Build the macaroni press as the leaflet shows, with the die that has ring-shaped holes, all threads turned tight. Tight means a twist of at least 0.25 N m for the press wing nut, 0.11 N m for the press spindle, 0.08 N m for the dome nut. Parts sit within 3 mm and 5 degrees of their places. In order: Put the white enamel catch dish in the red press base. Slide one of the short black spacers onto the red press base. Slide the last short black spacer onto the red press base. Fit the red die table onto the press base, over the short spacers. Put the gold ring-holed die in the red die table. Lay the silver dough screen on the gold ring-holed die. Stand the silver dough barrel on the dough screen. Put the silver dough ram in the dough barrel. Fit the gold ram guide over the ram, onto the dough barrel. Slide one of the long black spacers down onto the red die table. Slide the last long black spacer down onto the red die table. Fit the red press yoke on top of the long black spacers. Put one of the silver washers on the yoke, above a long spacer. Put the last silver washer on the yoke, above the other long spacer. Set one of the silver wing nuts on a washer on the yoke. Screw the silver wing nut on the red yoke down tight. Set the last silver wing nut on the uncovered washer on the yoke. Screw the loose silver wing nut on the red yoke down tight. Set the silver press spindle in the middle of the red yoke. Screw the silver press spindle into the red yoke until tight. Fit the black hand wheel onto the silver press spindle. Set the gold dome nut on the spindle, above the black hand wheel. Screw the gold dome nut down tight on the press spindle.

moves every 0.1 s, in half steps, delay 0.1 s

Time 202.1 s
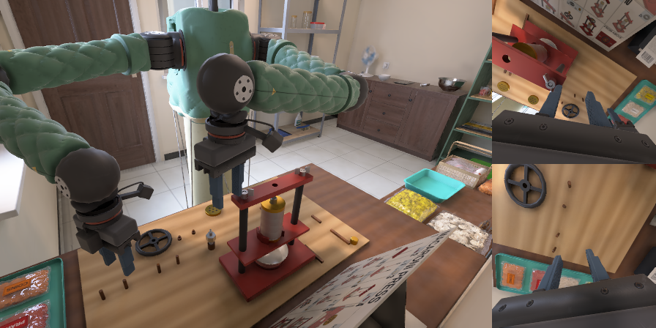C529 R441612336501600500590499456043e341533411 L495577349501600499439500421044e580542442

L501498524501484502500
L510498524500486500500
L516498523500486500500
L519498520500486500500
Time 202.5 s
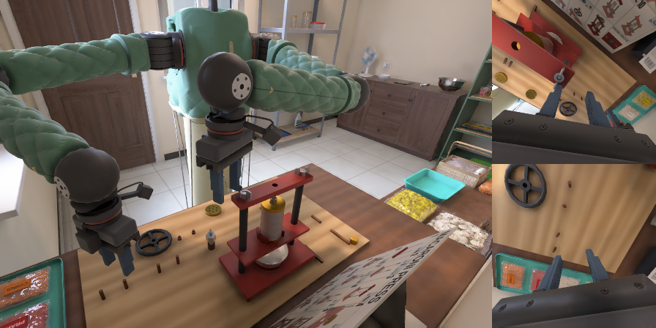C529 R442612336501600500590500456043e341533411 L496577353500600499448500415043e583544444

L524498517502484499500
L527496509502484499500e504502503
L529496499501484502500e503498501
L530496494500486500500e497502499
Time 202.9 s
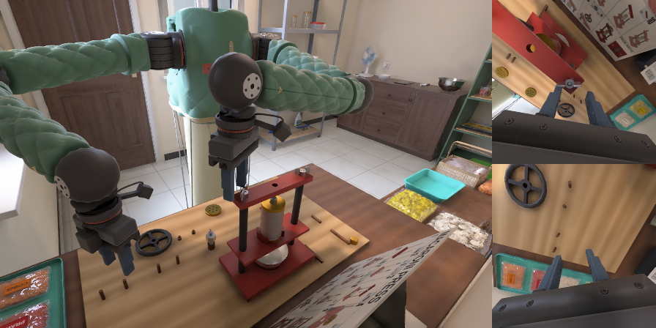C529 R441612336501600500590499456043e341533411 L501577355500600500458500409044e587544446

L531498491500486500500e495506498
L531498490500486500500e495502498
L527496491500486500500
L521496488500486500500
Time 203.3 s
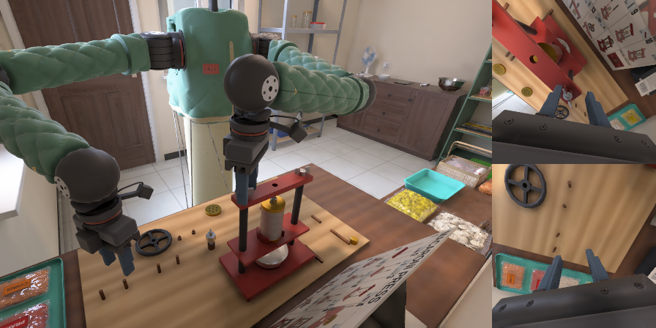C529 R442612336500600500590500456043e341533411 L507577352500600500468500405044e589544447

L510496488500486500500
L489498514
L473500540
L478508537
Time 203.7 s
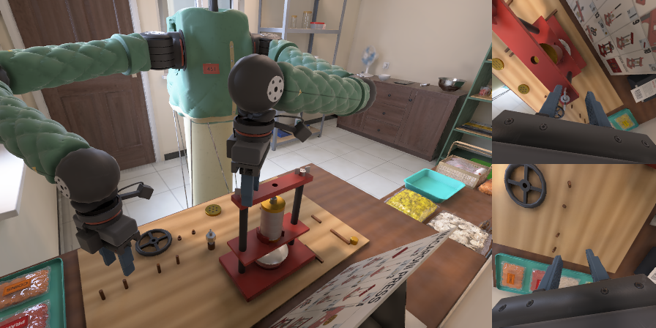C529 R442612336501600500590500456043e341533411 L505578354500600501474501404044e589545447

L493512517
L502510504
hold
hold
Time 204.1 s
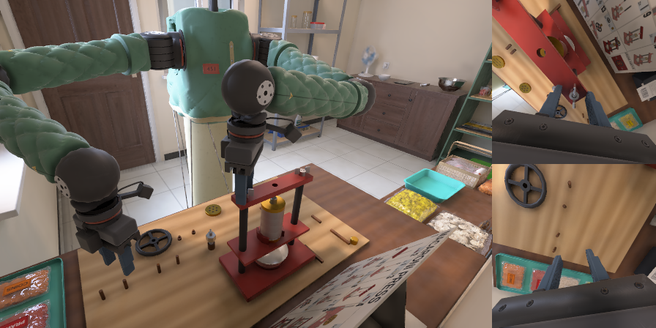C529 R442612336501600500590500456043e341533411 L505580356500600500473500404044e590547447

L500496504500500500460
L500496504500500500460
L500496504500500500460
L502496504500500500460
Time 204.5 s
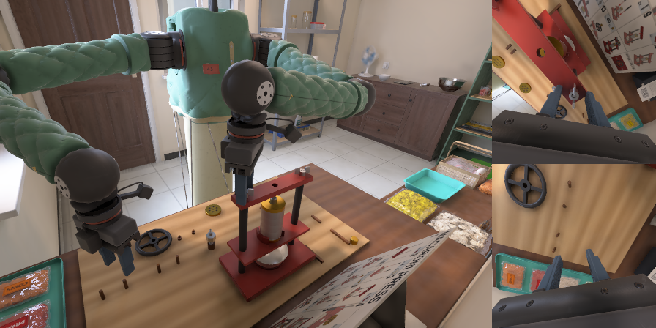C529 R442612336501600500590499456043e341533411 L504580356500600501474501404021e589547447

L502496504500500500479
hold
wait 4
L502496504500546500500e499458494
L502498504500592500500
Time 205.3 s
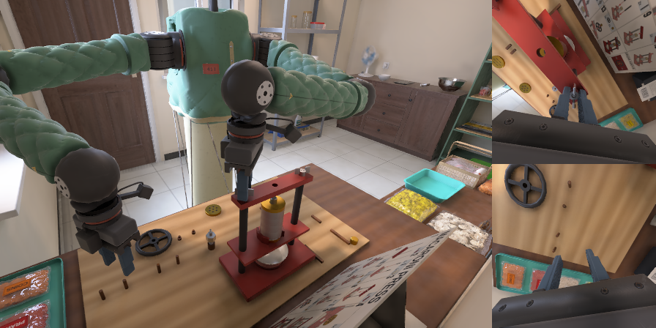C529 R442612336501600500590500456043e341533411 L504580356500600501470501404016e590544447

L502496504500612500500e495468494
L502496504500614500500
L502496504500614500500
L502496504500614500500e488492493
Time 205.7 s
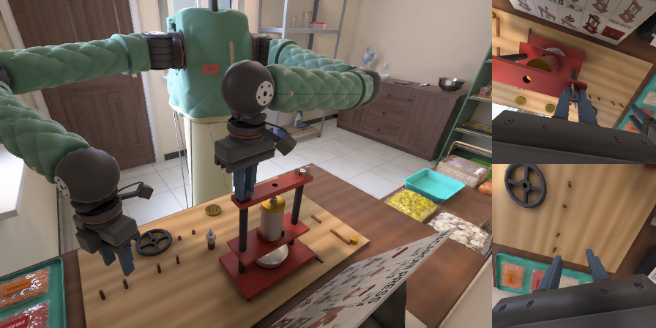C529 R441612336501600500590500456043e341533411 L504580356500600500410500456015e592539447

L502496504500614500500
L502496504500614500500e488494495
L502496504500616500500
L502496504500616500500e488494495
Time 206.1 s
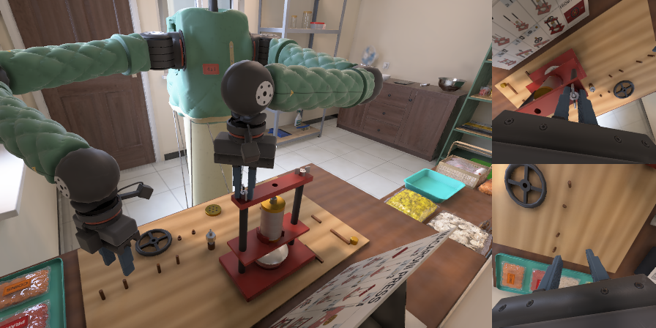C529 R441612336501600500590499456043e341533411 L504580356500600500407500536015e592536447

L502496504500618500500
L502496504500618500500e488496495
L502496504498614501500
L502496504498614501500e488496493
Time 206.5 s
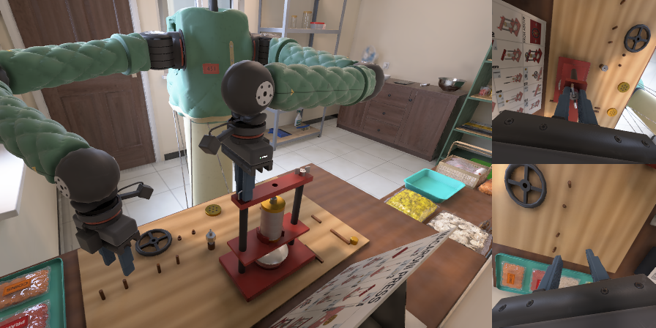C529 R442612336501600500590500456043e341533411 L504580356500600500465500594015e593534447

L502496504500610500500
L502498504499600498500
L502496504499562498500
L502496504500526500500
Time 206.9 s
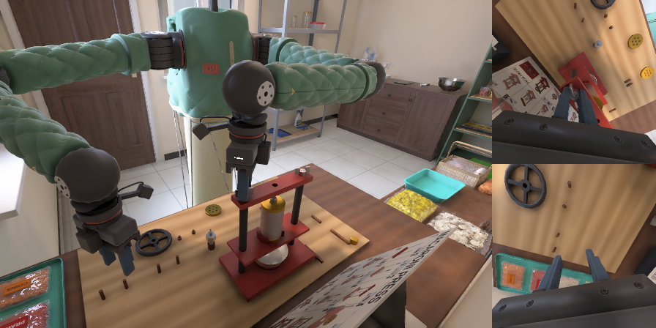C529 R442612336501600500590500456043e341533411 L504580356500600500535500594016e593533447

hold
L502496504500506500500
hold
L502496504500504500526
hold
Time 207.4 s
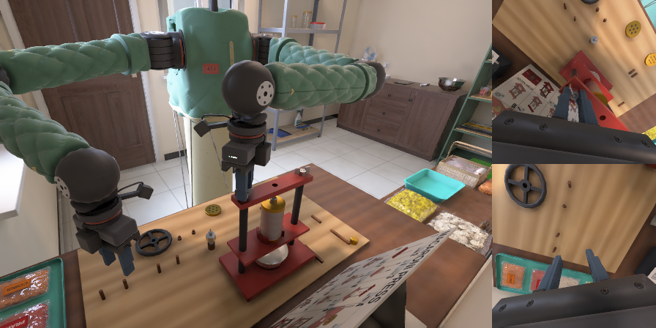C529 R442612336501600500590500456043e341533411 L504580356500600500539500592016e593533447

hold
L502496504500504500500
hold
hold
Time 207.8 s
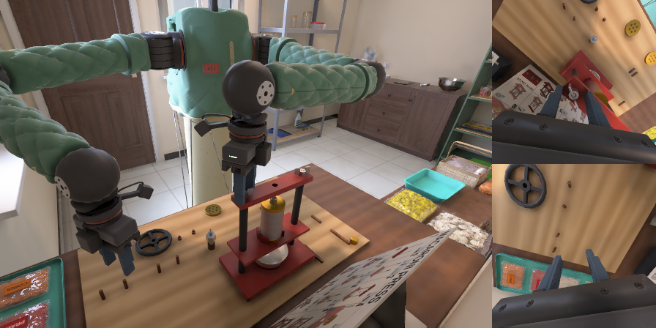C529 R442612336501600500590500456043e341533411 L505580356500600500541500591042e593533447

L499498503
hold
hold
L502496504
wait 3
R516496519 L502474504e484488490
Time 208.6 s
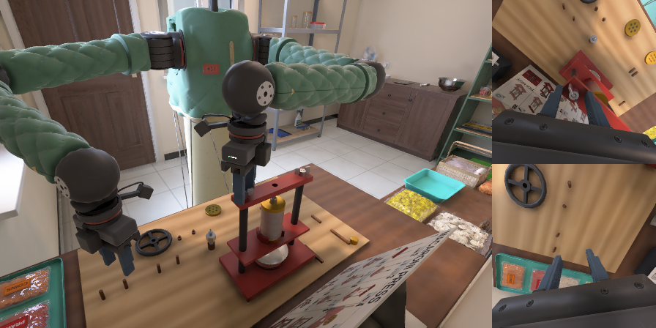C529 R442612336501600500590500456043e341533411 L504580356500600500541500591042e593533447

R534496539 L506452504e487476491
R555498558 L530442501500496500500e499476498
R565500570 L557454503500490500500e519488511
R570504575 L587472500500486500500e535494521
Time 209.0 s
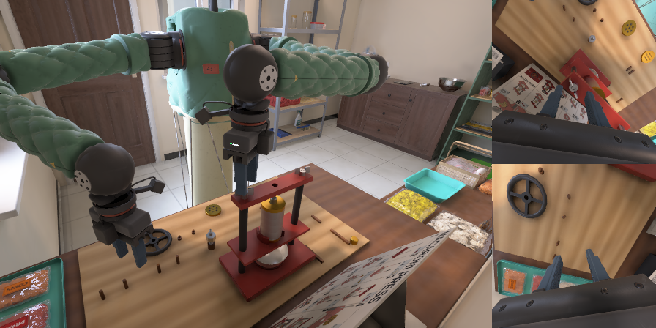C529 R450612344501600500590499456043e343533409 L508572356500600500539500592042e596528449

R569508573 L602488499500482500500
R565514570 L608498498500482500500
R564514567 L606498499500482500500
R561518566e546514475 L604504503500480500500e537508531
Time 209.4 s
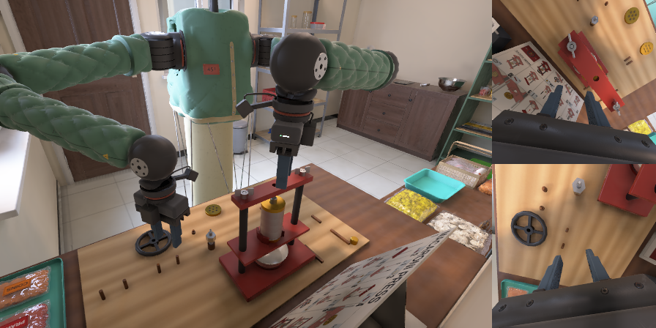C529 R464614359500600500590500456043e349536406 L529570355500600500528500596042e608528456

R559520567 L605510507500480500500e539512530
R558518565500498500500 L601524515500480500500e541518534
R557520561 L595542525500478500497
R546516549 L579558535500480500500
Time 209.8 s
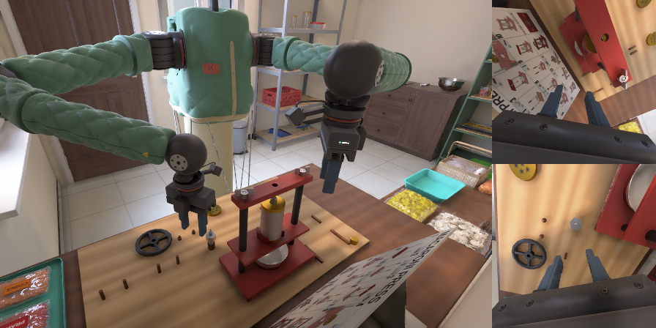C529 R476619372500600500590500457043e357538402 L551574357500600500513500599042e619530466

R529510533 L566568539500480500500
R513504518 L558578545499480498500
R504498509 L551578546500482500500e534540542
L550580547500482500500
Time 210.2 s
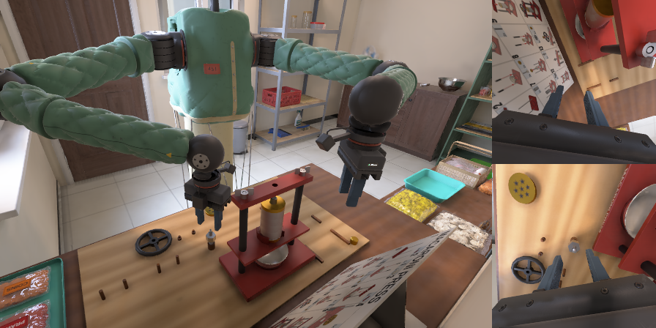C529 R482622378500600500590500457043e360540401 L565590365500600500498500600039e629539476

L551580546500482500500
R501498502 L551580546500482500500
L551580546500482500500
L552582548500482500500
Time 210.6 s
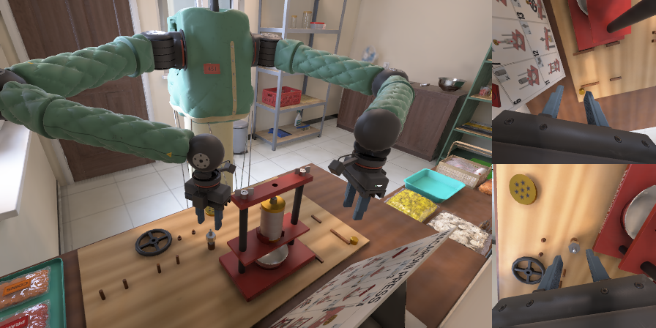C529 R482622378500600500590500457043e360540401 L575607374500600500485500599039e637547487

L552582548500482500500e519538540
L549580545500482500500
L543578539500484500500
L528570526500488500500
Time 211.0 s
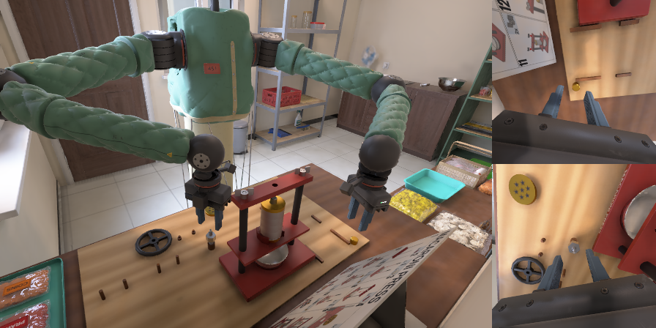C529 R482621378500600500590500457043e360540401 L586625383500600500472500596039e642554497

L513556514
L504530505500498500500
hold
L499496503
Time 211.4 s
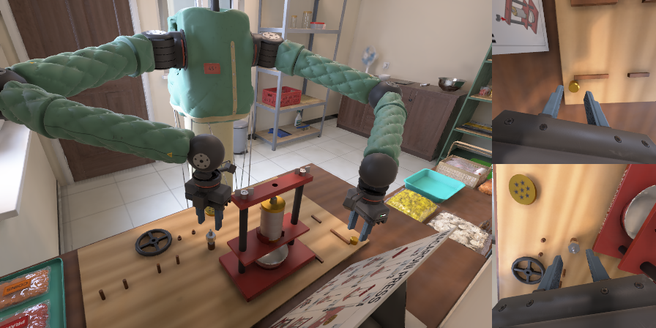C529 R482622378500600500590500457043e360540401 L589635385500600500468500595039e642558499

hold
hold
hold
R501514502500502500500
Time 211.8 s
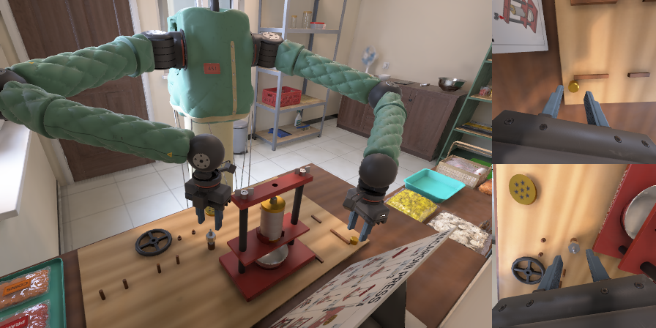C529 R482621378500600500590500457043e360540401 L589635386500600500468500595039e642558499

R501534502
R499546503
R499546503
R501538502
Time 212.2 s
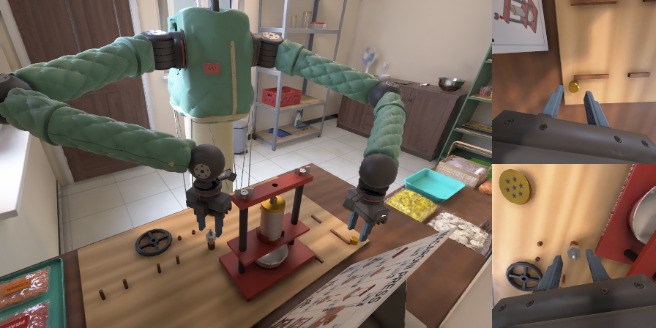C529 R482630378500600500590500456043e361544401 L589635385500600500468500595039e642558499

R502526504
R499514503
hold
hold
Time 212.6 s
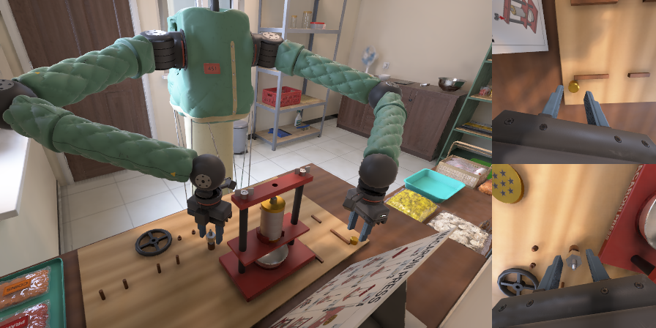C529 R482635378500600500590500456043e361546401 L589635386500600500468500595039e642558499

R501496502500500500460
R501496502500500500460
R501496502500500500460
R499496503500500500460
R499496503500500500476
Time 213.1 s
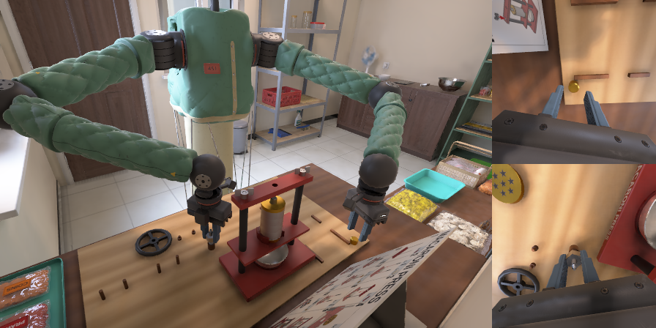C529 R482634378500600500590500456024e362546401 L589635385500600500468500595039e642558499

hold
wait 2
R500474500
R501448502e510480493
R509426500498492501500e511470490
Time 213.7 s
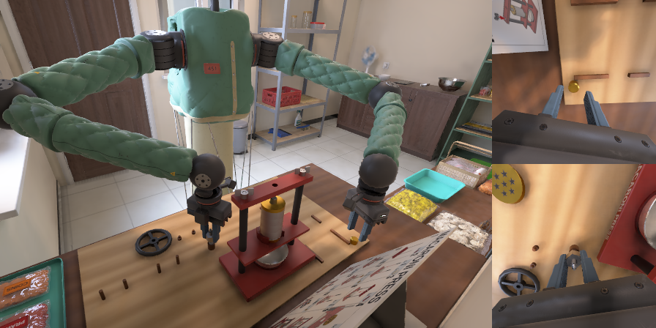C529 R482631378500600500590500456023e361544401 L589635385500600500468500595039e642558499

R517418498500480500500e516466488
R524414495500470500500e528464484
R529414495500466500500
R533414495500462500500
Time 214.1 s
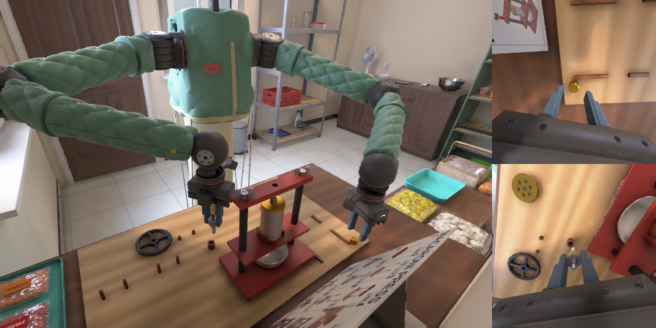C529 R486615377500600500596500471023e363535399 L589635386500600500468500595039e642558499

R532414493500462500500
R530414494500462500500
R530416494500464500500e540466485 Le490508489
R530414494500462500500e541464484 Le491500486
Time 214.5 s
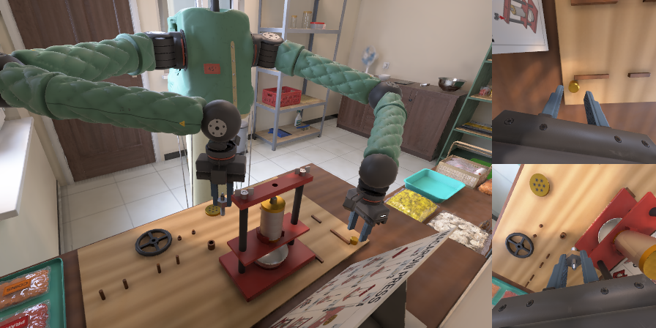C529 R493597375500600500600500498023e369528396 L589635385500600500468500595039e642558499

R531416496500462500500e542466486
R530416494500464500500
R532416493500464500500
R540420491500464500500
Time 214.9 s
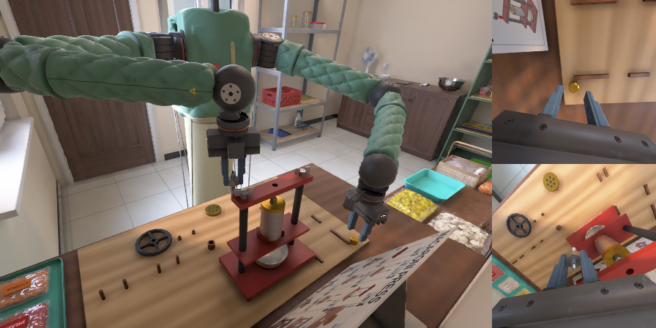C529 R499580374500600500597500525023e375520394 L589635386500600500468500595039e642558499

R550424489500464500500
R565436486500466500500e578474482
R574450482500472500500
R574470482500480500500
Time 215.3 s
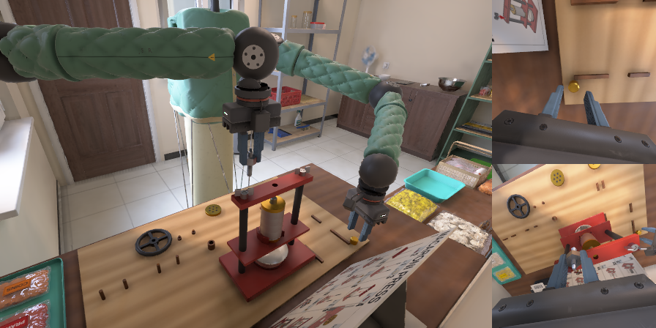C529 R511566370500600501587500549023e388514391 L589635386500600500468500595039e642557499

R560486486500486500500
R532494493
L496496502
R495496503
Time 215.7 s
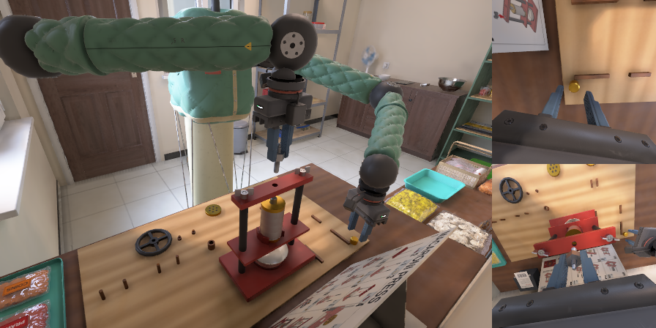C529 R522563368499600501583500556023e397513390 L589635385500600500468500595039e642557499

hold
hold
hold
R498498501
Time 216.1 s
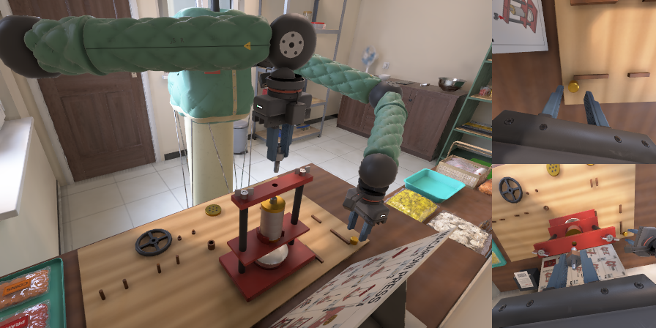C529 R522563368500600501583500556023e397513390 L589635386500600500468500595039e642557499

hold
R496498502
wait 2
L498496501
R496504502
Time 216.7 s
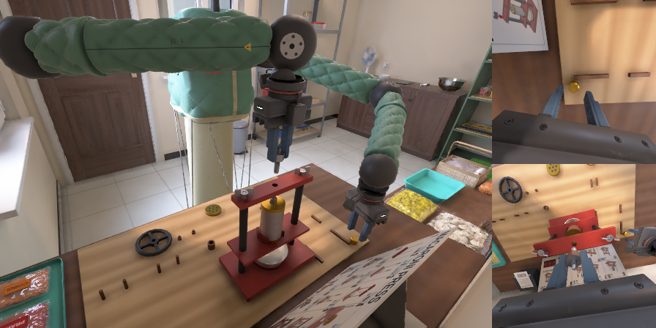C529 R522564368500600501583500556023e397514390 L589635386500600500468500595039e642557499

R498520501
R498532501
R498534501e510518497
R497526504e508512498
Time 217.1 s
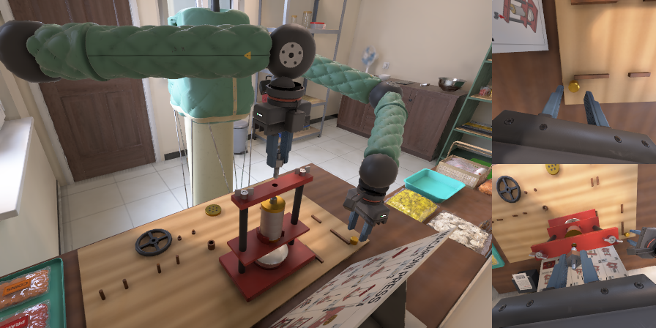C529 R522569368500600501583500556023e397516390 L589635386500600500468500595039e642557499

R497518504e510518497
R497510504e510518497
R498502501
hold
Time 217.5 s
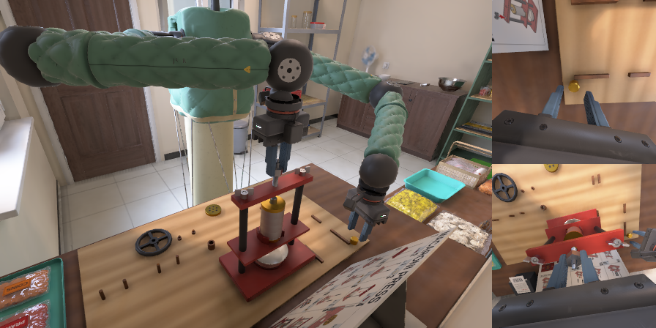C529 R522573368500600501583500556023e397517390 L589635386500600500468500595039e642557499

hold
hold
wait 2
R495496503
hold
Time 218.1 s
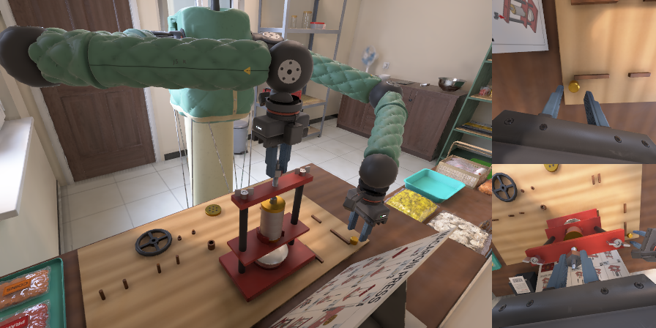C529 R522573368500600501583500556023e396517390 L589635386500600500468500595039e642557499

R496496502
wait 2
R496510502
R496524502
R496526502
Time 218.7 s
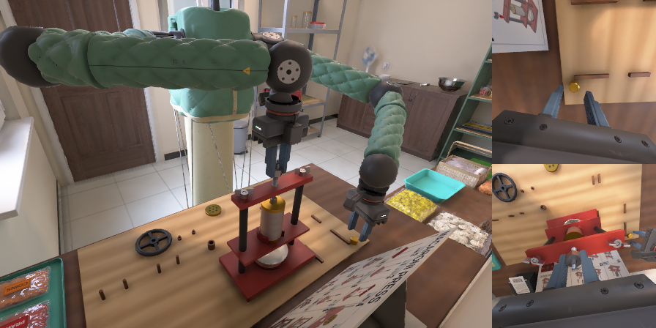C529 R521575368500600501583500556023e396519389 L589635386500600500468500595039e642557499

R496516502
R496508502
hold
R496500500498500501500
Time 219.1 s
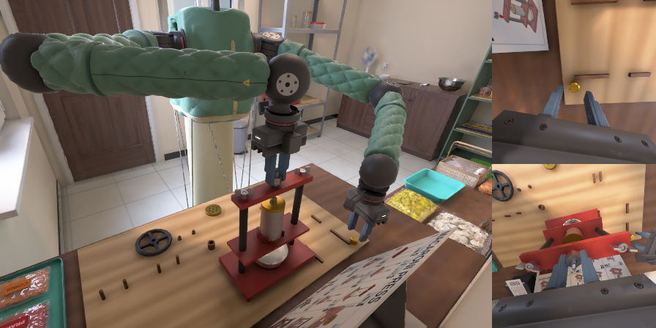C529 R522578368500600501583499556023e396520389 L589635386500600500468500595039e642557499

hold
hold
R496500500498546501500
R496500500498594501500e513504498
R496500500498616501500
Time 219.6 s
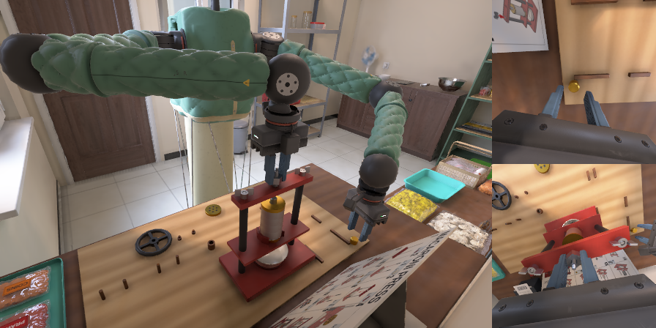C529 R522578368500600501596500527023e396520389 L589635386500600500468500595039e642557499

R496500500499616503500e511498499
R496500500499616503500
R494500501499614503500
R494500501499616503500e514504497
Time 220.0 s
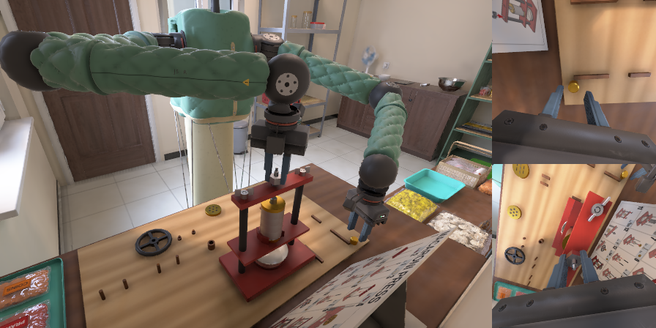C529 R522578368501600500585500447023e396520390 L589635386500600500468500595039e642558499

R494500501499616503500
R494500501501616502500e519496498
R494498501501614502500
R494498501501616502500
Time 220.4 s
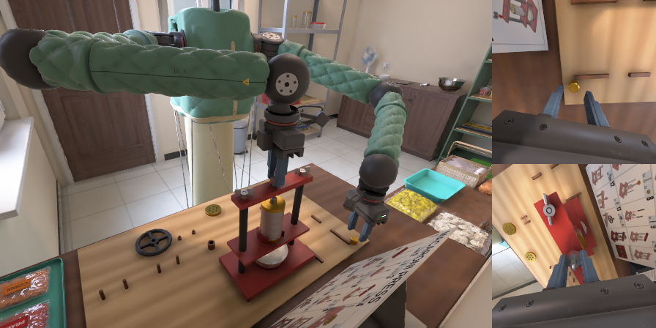C529 R522578368501600500518500402023e396518390 L589635386500600500468500595039e642558499

R494498501501618502500e514506497
R494498501501616502500
R495498503501614502500e519498498
R495498503503616501500
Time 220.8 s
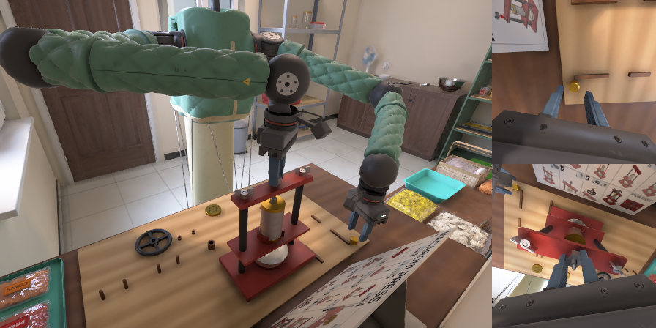C529 R522578368500600499439500421023e396517390 L589635386500600500468500595039e642557499

R495498503503616501500e513502498
R495498503503616501500
R495498503503616501500e513502498
R495498503503618501500
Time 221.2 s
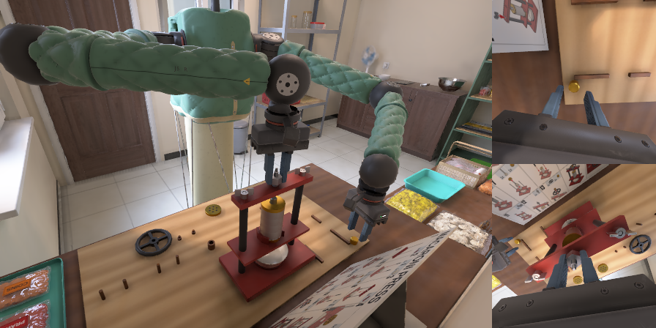C529 R522578368500600500400500493023e396516390 L589635386500600500468500595039e642558499

R495498503501616502500
R495498503500616500500e514506497
R495498503502616499500e513498498
R495498503500604500500
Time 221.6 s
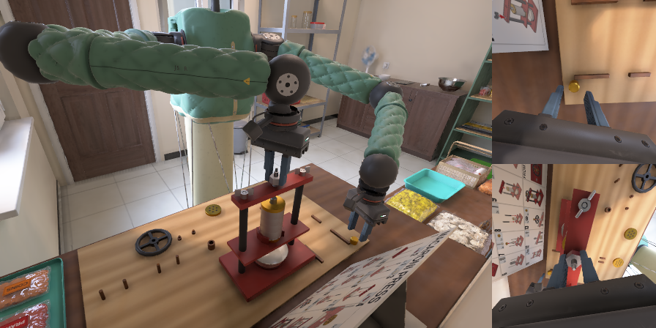C529 R522578368500600500427500569023e396515390 L589635385500600500468500595039e642557499

R496498502500594500512
R496498502502556499500
R496498502500522500500
hold
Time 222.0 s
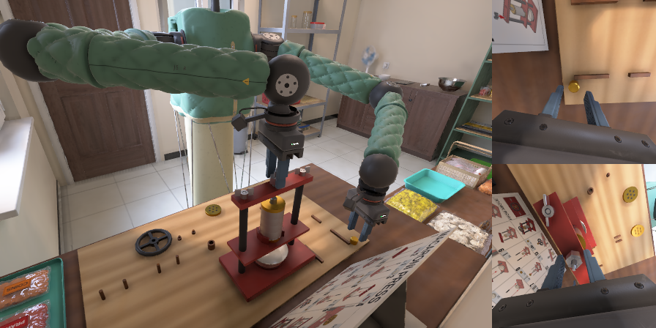C529 R521579368500600501465499594035e396515390 L589635386500600500468500595039e642558499

hold
hold
hold
R496496502500454500500e514506497
R496496502502406499500
